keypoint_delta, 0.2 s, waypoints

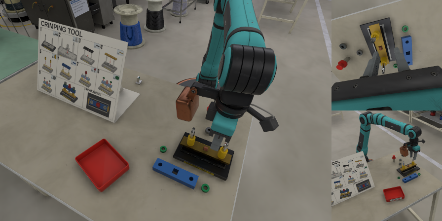R 151 418 289, 0 100 0, -43 -1 -90, 35. Base. Camera 564, 2 73 69, 100 -3 0

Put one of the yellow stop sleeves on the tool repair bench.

R533490510502500501502501501 B500500500
